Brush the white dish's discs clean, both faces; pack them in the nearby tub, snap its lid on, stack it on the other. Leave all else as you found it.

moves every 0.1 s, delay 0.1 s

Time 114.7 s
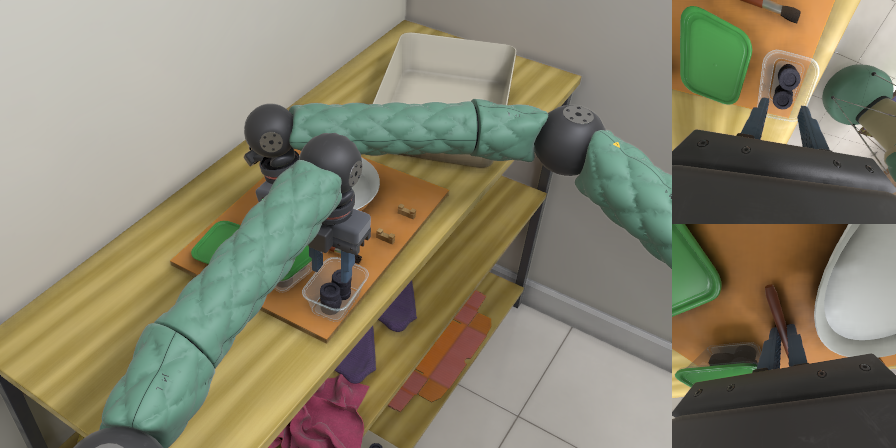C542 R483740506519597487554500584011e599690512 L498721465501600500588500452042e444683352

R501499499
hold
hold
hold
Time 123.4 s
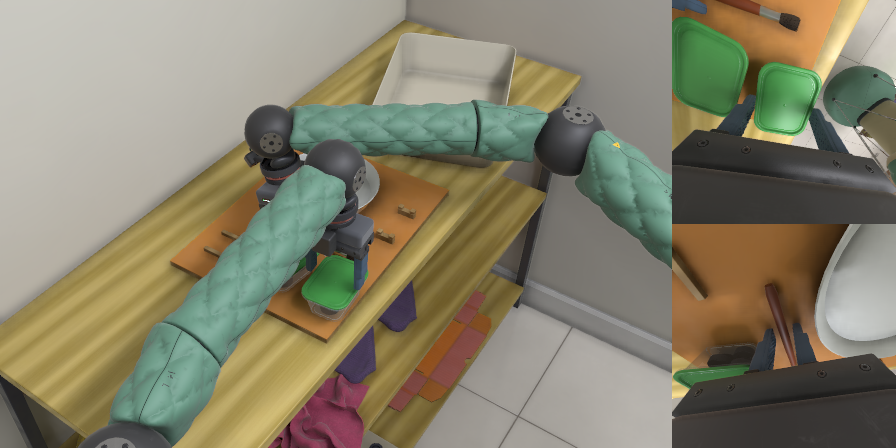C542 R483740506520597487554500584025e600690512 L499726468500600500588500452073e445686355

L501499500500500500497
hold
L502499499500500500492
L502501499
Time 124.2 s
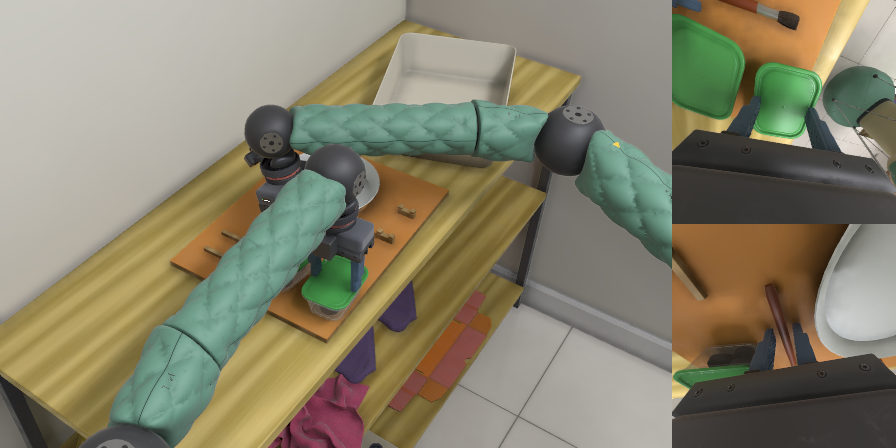C542 R483740506520597487554500584025e600690512 L499728467500600501588500453062e444687354

L501513500499500500500
L501515500
L501515500
L501515499
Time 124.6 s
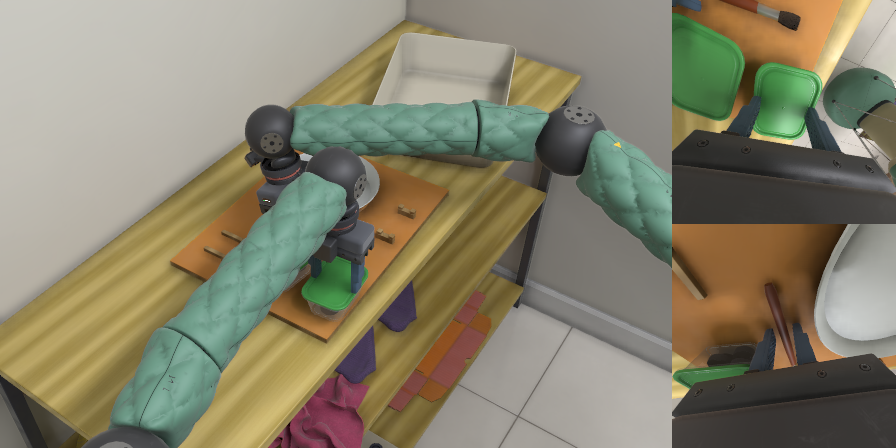C542 R483740506520597488554500584025e599690512 L499729467500600501588500453062e444688355

L501514499
L501508499
L501500500
L501494500
L502489499500500500531
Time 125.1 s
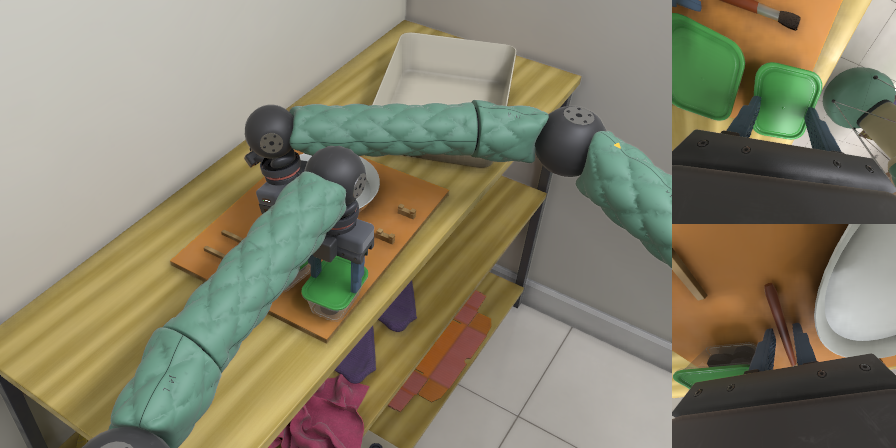C542 R483740506520597487554500584025e599690512 L499728467500600500588500453062e445687355

L502489499
hold
hold
hold
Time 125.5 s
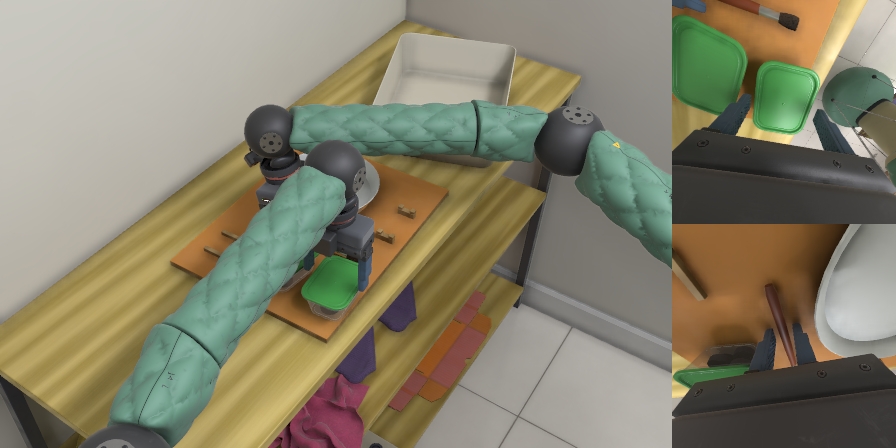C542 R483740506520597487554500584025e599690512 L499726467500600500588500453093e445686355

hold
L501501500
L501504501
L501507500
L501508500500500501497
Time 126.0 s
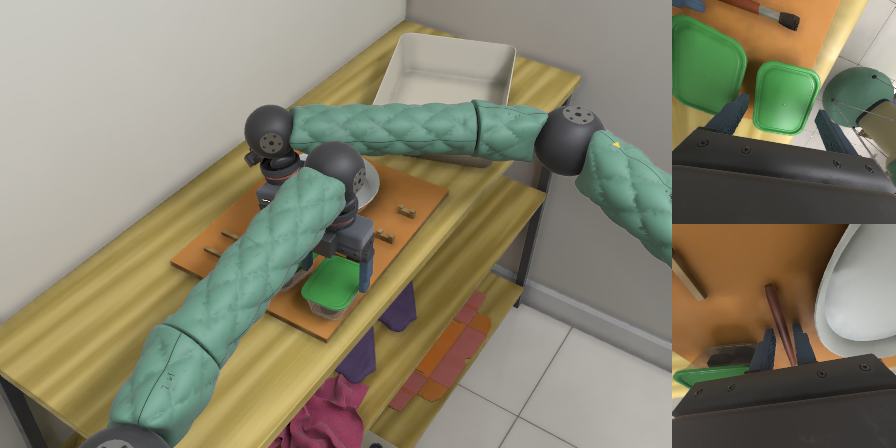C542 R483740506520597487554500584025e600690512 L499727467501600500588500453093e445687355

L501506500
hold
L501499500500500500497
hold
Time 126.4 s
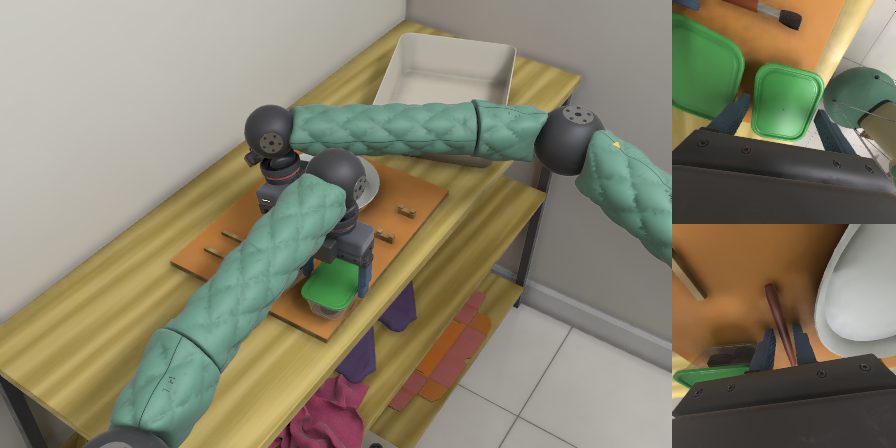C542 R483740506520597487554500584025e600690512 L499730467500600500588500453088e444688355

L501499500500500500497
hold
L502498500500500500497
L502498499
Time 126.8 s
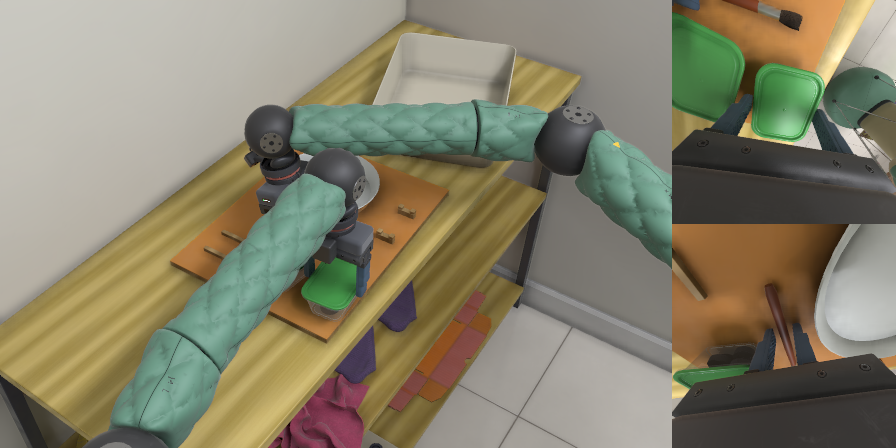C542 R483740506520597487554500584025e600690512 L499730467500600500588500453082e444688355

L502498499500500500497
L501499500
Le501499503
L501496500
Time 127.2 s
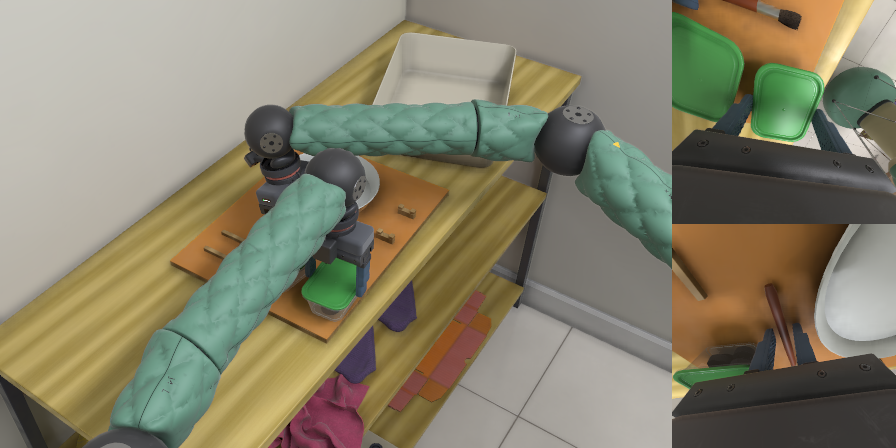C542 R483740506520597487554500584025e600690512 L499730467500600500588500453082e445688355

L501486500
L501474500
L500463501
L496459504500501500500
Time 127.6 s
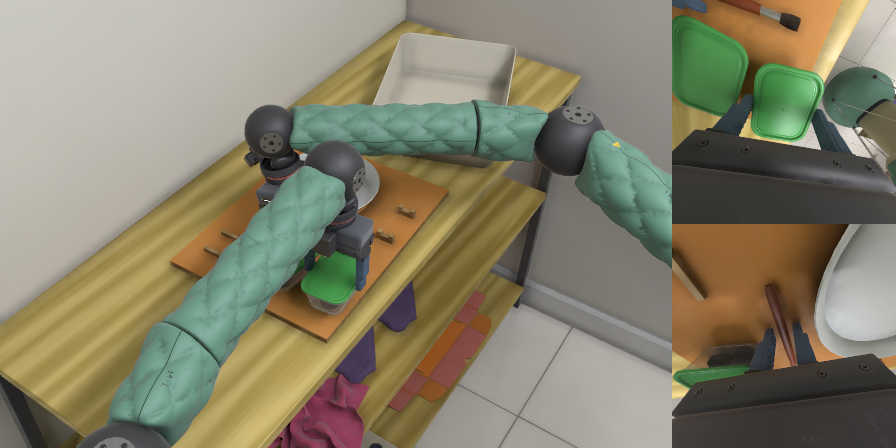C542 R483740506520597487554500584025e600690512 L499723467500600500588500453082e445683355

L485469513500505500500
L473486522500509500500e505498514
L466497527500511501500e505503516
L465499527500512501500e505506517
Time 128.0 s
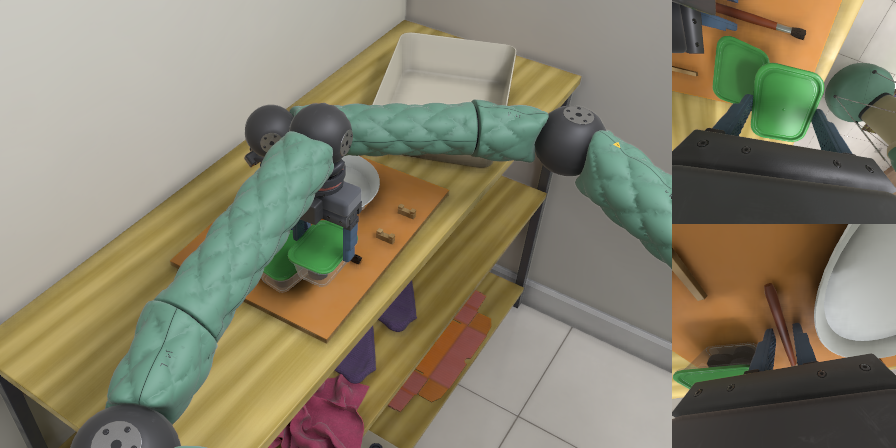C542 R483740506520597487554500584025e600690512 L490713474500600500584500445082e447680359

L471501523500510500500e505505516
L478501517500507500500e505504515
L488499510501504501500e503506510
Le502505507
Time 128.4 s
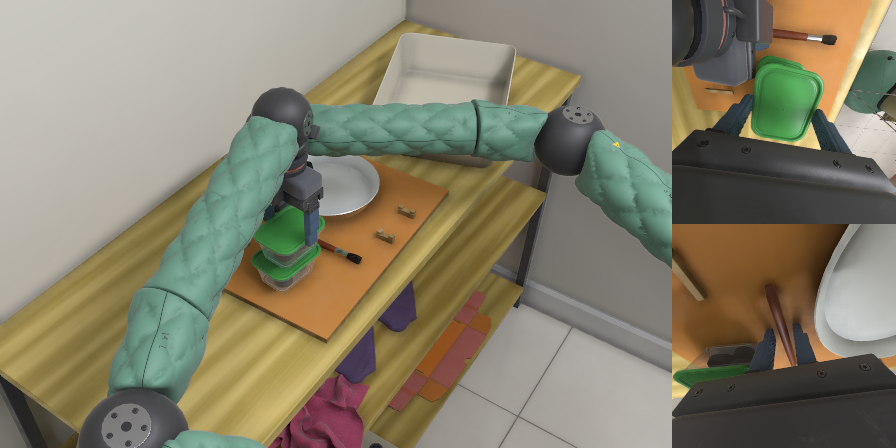C542 R483740506520597487554500584025e599690512 L479714483501600499576499435082e448681363

hold
hold
L500502501
L499506502
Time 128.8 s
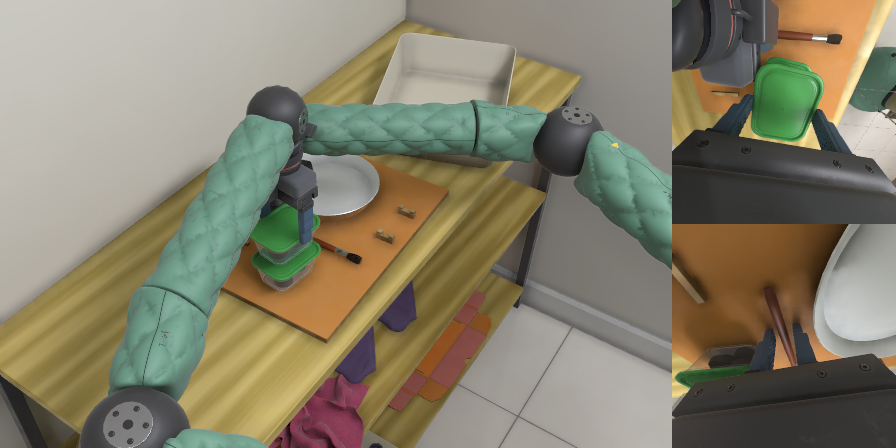C542 R483740506520597486555500584025e599690511 L478714483500600500575500434082e448681363

L499510502
R502499498501499502500 L499513502
L499510502
L500507502499499500515
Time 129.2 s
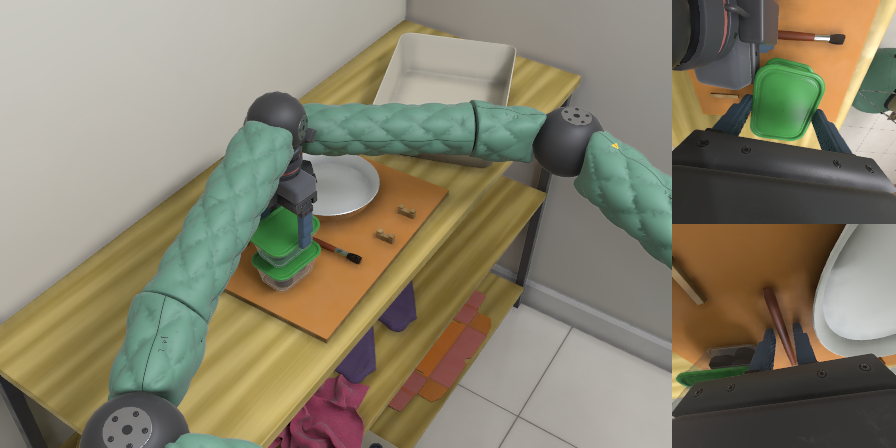C542 R483740506521597486556500583025e599690511 L478717483500600501575500433083e448683362

hold
L500502501500499501500
hold
L502497500
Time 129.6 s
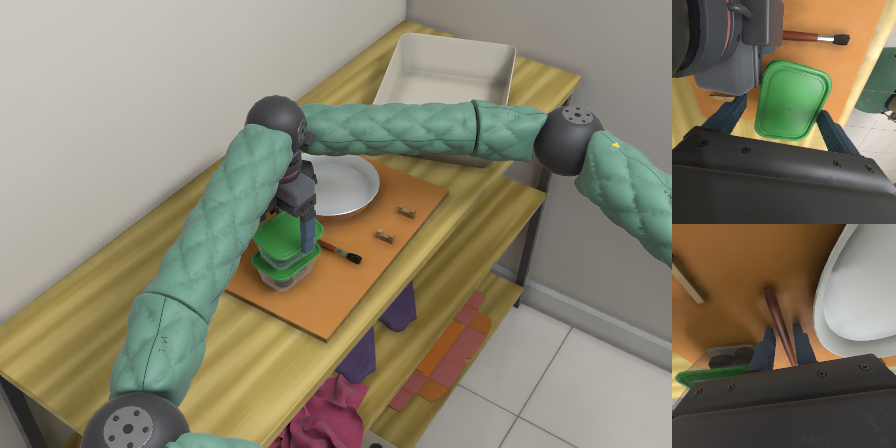C542 R483740506520597487555500583025e600690512 L478718484500600500575500434098e448683363

L502489500
L502479499
L503467494
L504460488e502485499
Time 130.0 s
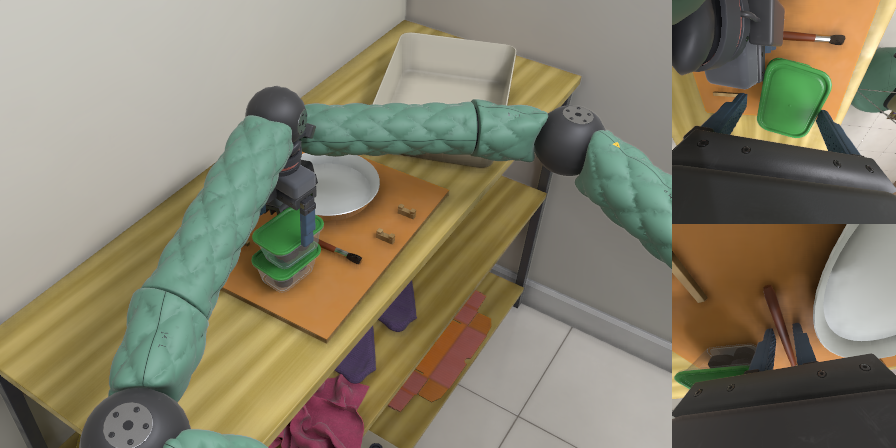C542 R483740506519597487555500584025e600690512 L478711483500600500575501434098e448680362

L506462477e498486488
L508470468e495490480
L507480470e496488480
L505487479e499484486
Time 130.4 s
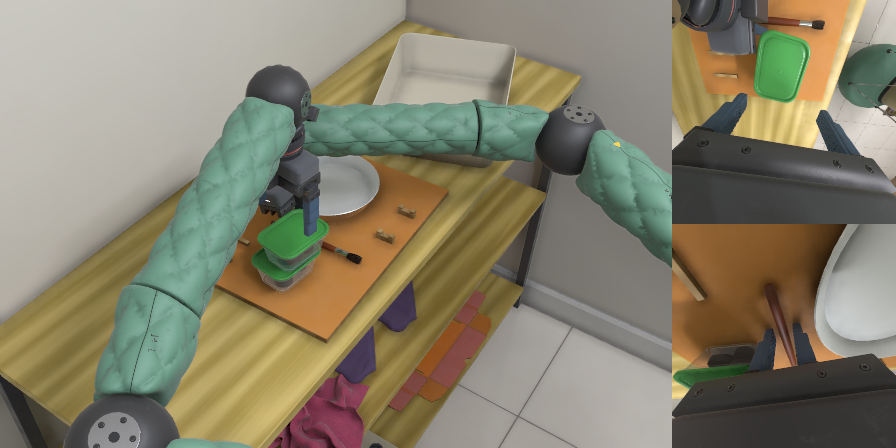C542 R483740506519597488554500584025e600690512 L480698472499600501575501434098e446673354

L503492489e500489492
hold
L502500500
hold
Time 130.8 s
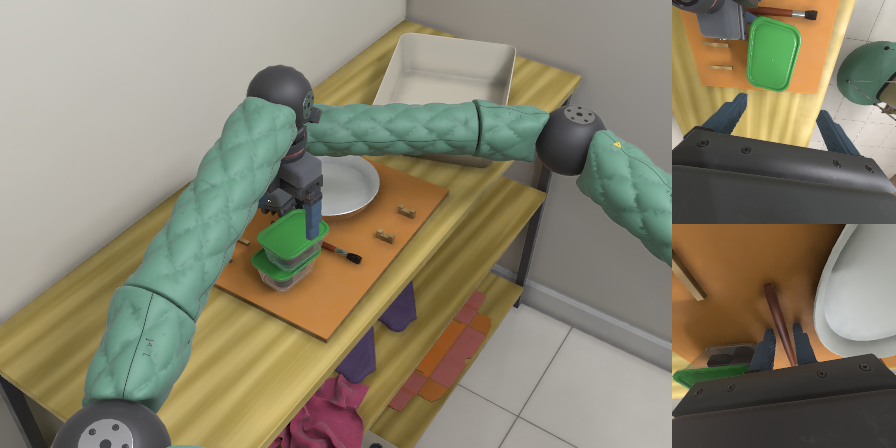C542 R484740506519597488554500584025e600690512 L480697469499600501575501434098e446669351

R501497500
R501488502
R501475505 L501500501
R503461510 L502506507
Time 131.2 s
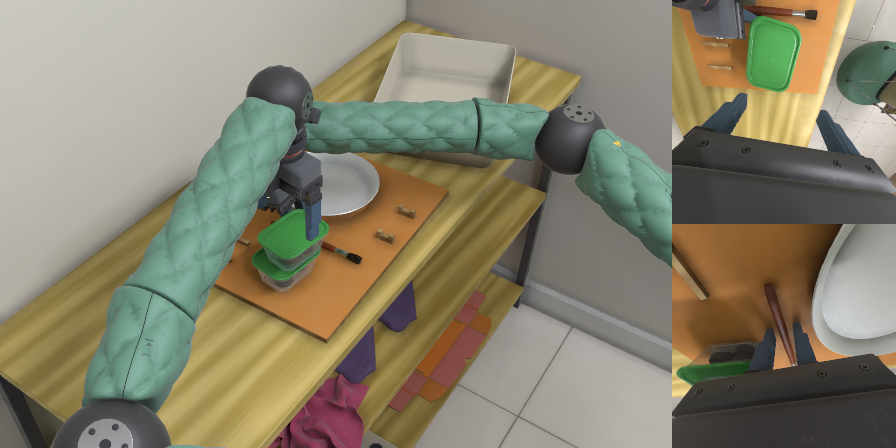C542 R483735507519597488554500584025e600688512 L480697469500600501575501434098e446669351

R506452513e494468493 L503515515500501500500
R515451517e505462497 L504527524
R527456518e516463502 L504532529500501500500
R539465518e528472508 L504528526500501500500
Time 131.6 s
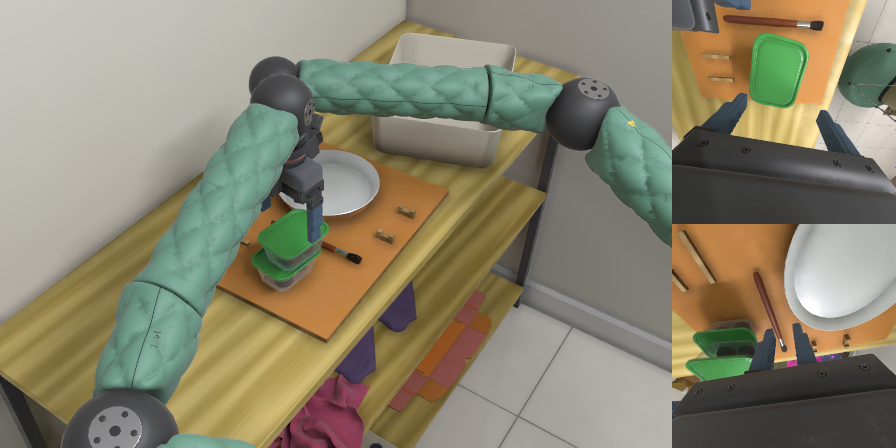C542 R489717514519597488554500584025e606673512 L481707479500600500574500433098e448673359

R545471517e534481511 L504521519
R547477516e535480510 L502508509500501500500
R545477515e535483509 L501502503
R538480512e527491507
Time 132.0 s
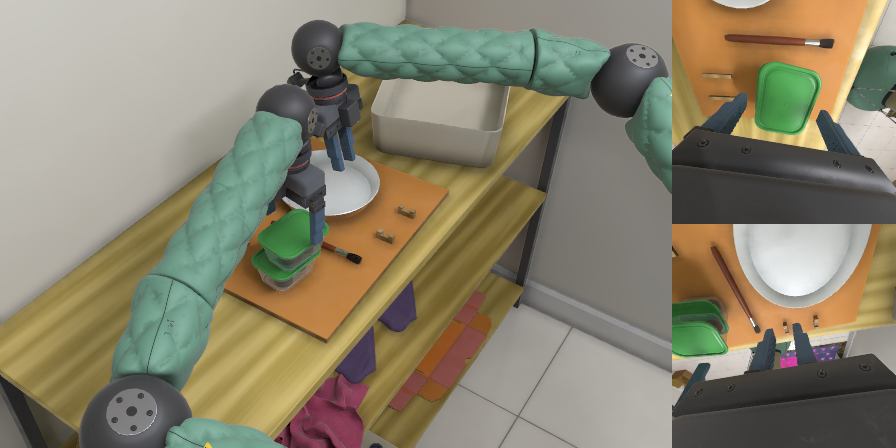C542 R508706521519597488554500584025e624661517 L482713484500600500573500432098e449676363

R527487509e516500505 L501499499
R514494504
hold
hold
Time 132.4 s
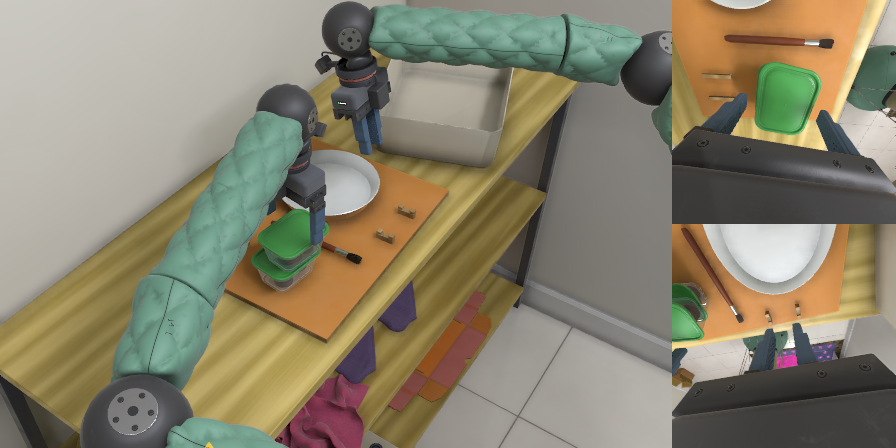C542 R515703523519597488554500584025e631660519 L482714484500600500573500432098e449676363

hold
R501498499
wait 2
R500498499 L500498498
hold
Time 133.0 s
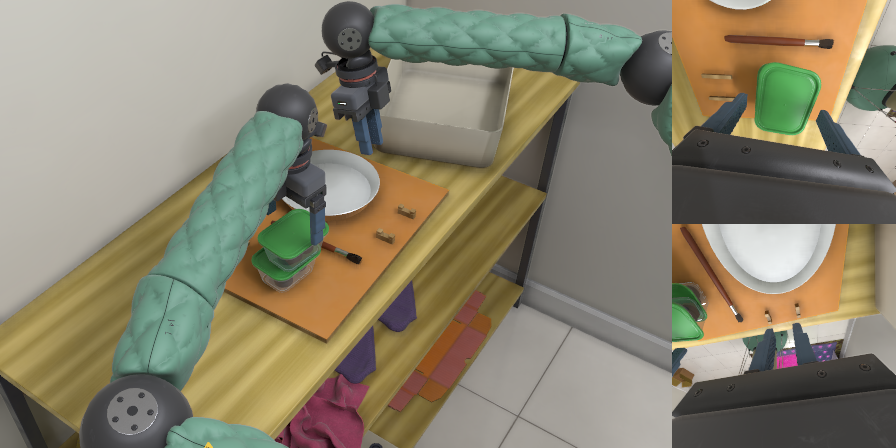C542 R515703524519597488554500584025e631660519 L482713484500600500573500432098e449676363

hold
hold
L501501499500499500500
L501505499
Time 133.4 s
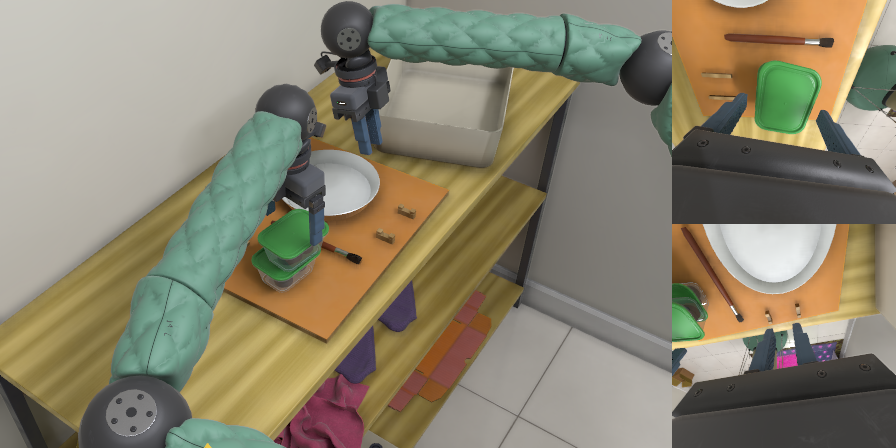C542 R515703523519597488554500584025e631660519 L482714483500600500574500432098e449676363

L501508498
L501508499501500501497
L501505499
L501502499500500500500
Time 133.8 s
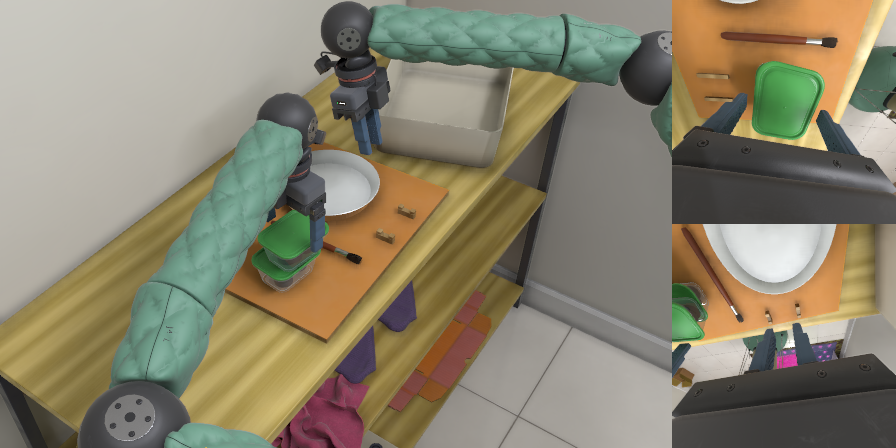C542 R515703523519597488554500584025e631660519 L482717483500600500574501433095e448678362

L501499500500500500497
hold
L501498499500500500497
hold
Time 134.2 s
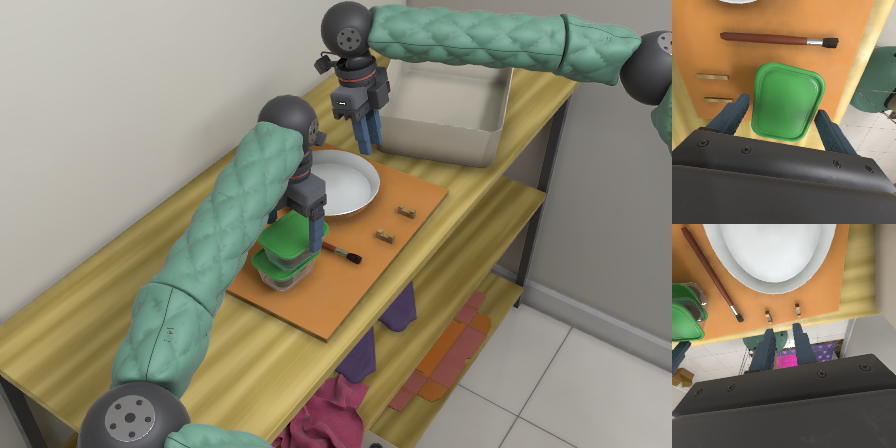C542 R515703523519597488554500584025e631660519 L482717483500600500574500433089e448678362

L500499499500500500497
hold
L501498500500500500497
hold
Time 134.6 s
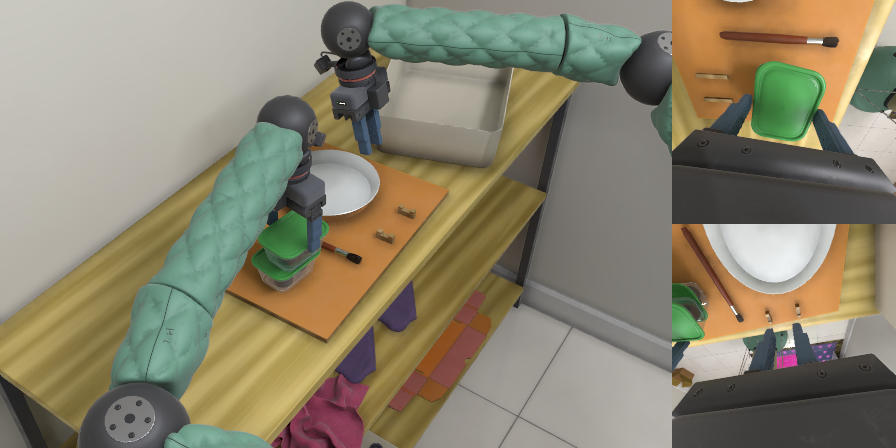C542 R515703523519597488554500584025e631660519 L481718483500600500574500433083e448678362

L501498499500500500497
hold
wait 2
L499494500500499500500
L496491500
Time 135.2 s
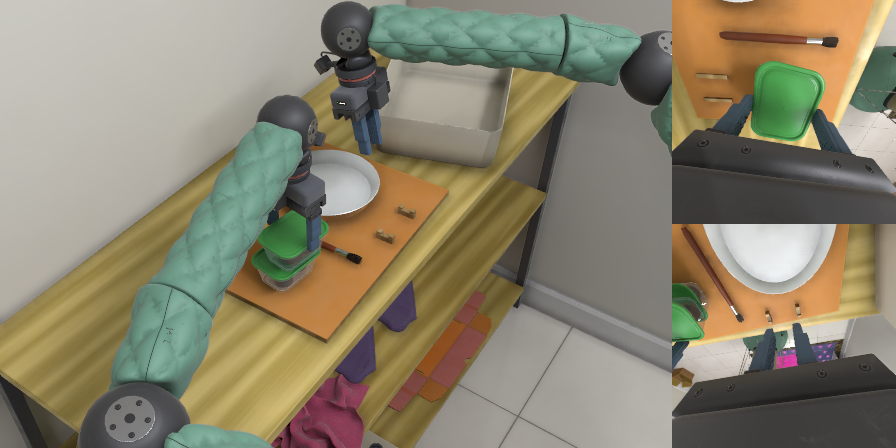C542 R515703523519597488554500584025e631660519 L481717483500600500574500433082e448678362

L493493500500499500500
L491497500500498500500
L493499499
hold
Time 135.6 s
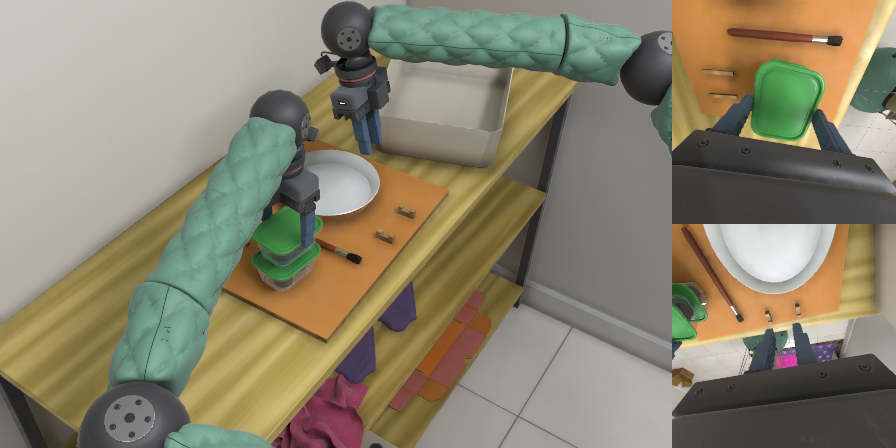C542 R515703523519597488554500584025e631660519 L478716484500600500576500435082e448678362

hold
hold
L501502499e501503504
L500505499501500500500e500505502
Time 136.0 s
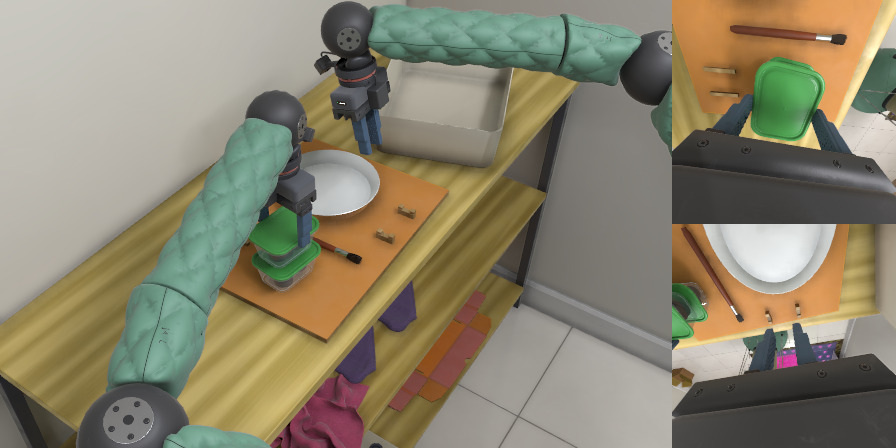C542 R515703523519597488554500584025e631660519 L478716483500600500576500435082e448678361

L500504499
L500502499501500500516
hold
hold
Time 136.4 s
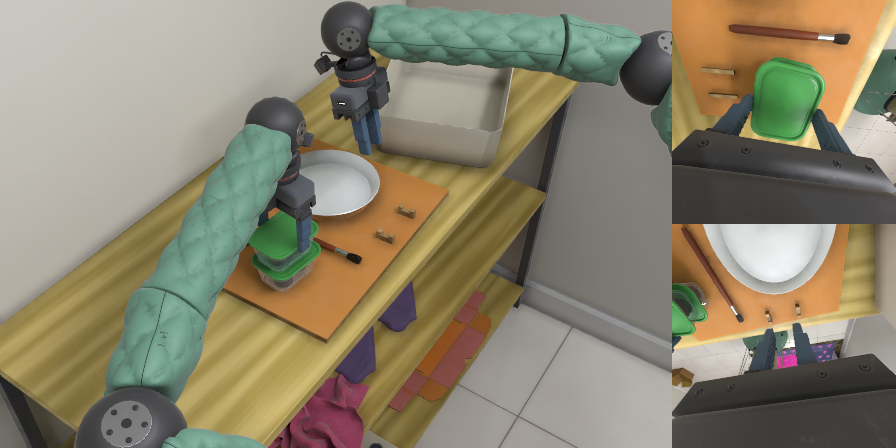C542 R515703523519597488554500584025e631660519 L477718483500600501576501435084e448678360

hold
L501497499
L501489499
L501479498
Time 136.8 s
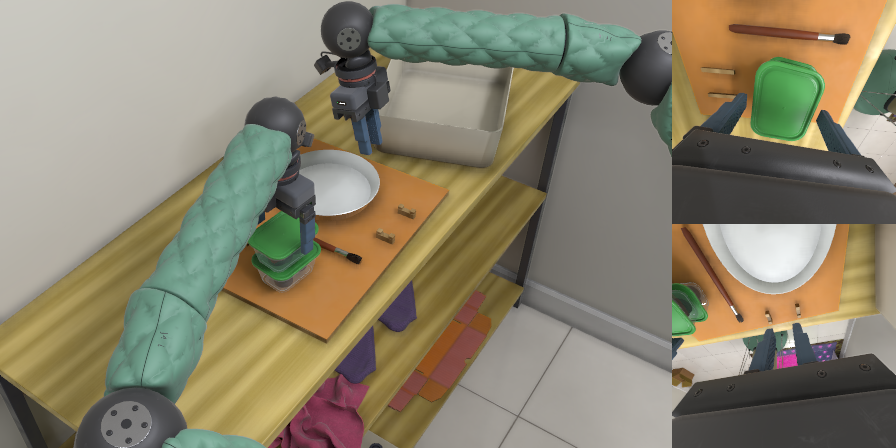C542 R515703523519597488554500584025e631660519 L477717483500600501576501435098e448678360

L502467494
L503460488e503484500
L505464477
L506470468
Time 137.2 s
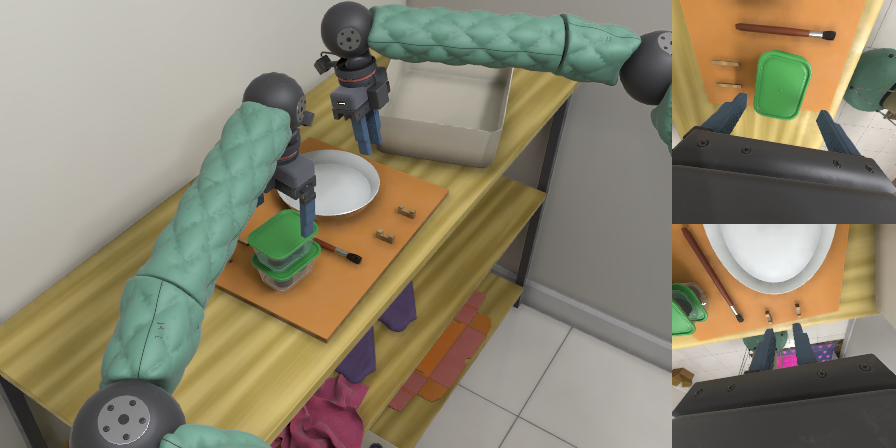C542 R515703523519597488554500584025e631660519 L478702478500600501576501435098e448671357

L506481470
R500499499 L504487478
L503494489
hold
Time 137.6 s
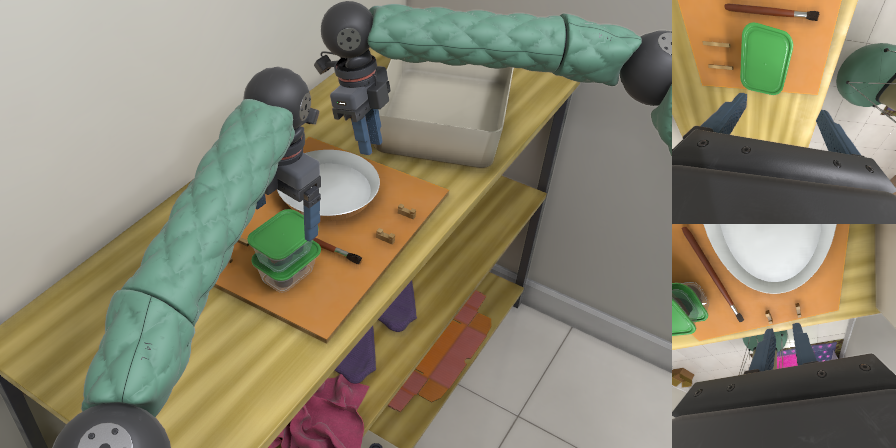C542 R515703523519597488554500584025e631660519 L480697469500600502576501435098e446670349

L502499499499501500500
hold
L502498500500500500500
L501498500
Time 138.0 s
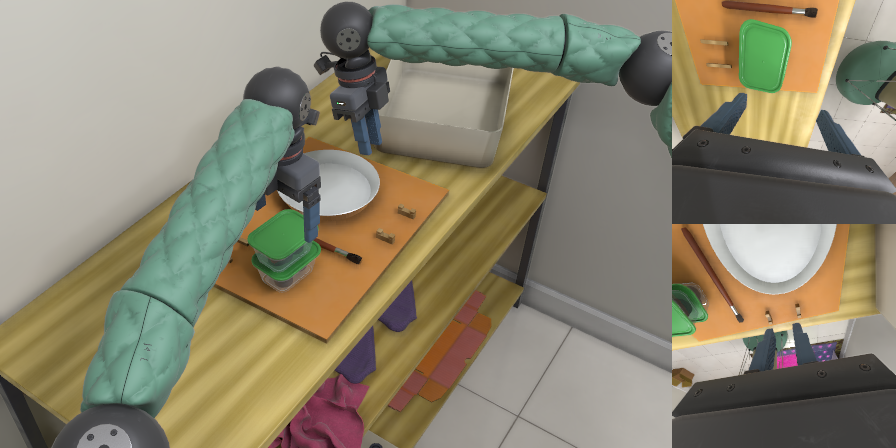C542 R515703523519597488554500584025e631660519 L480697468500600501575500434098e446670350

hold
hold
hold
hold
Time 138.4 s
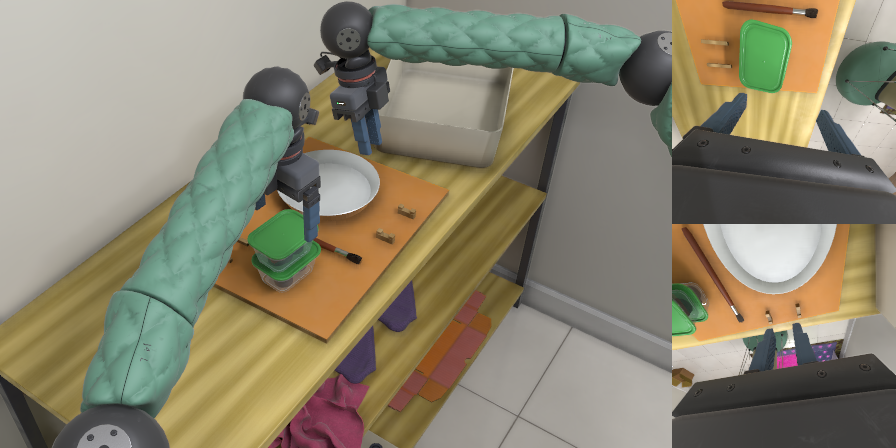C542 R515703523519597488554500584025e631660519 L480697469500600501575500434098e446670350

hold
hold
hold
hold
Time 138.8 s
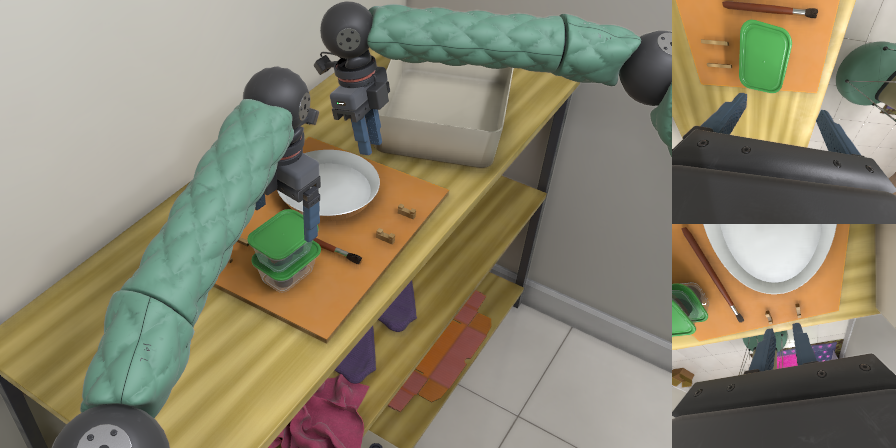C542 R515703523519597488554500584025e631660519 L480697469500600501575500434098e446670350

done
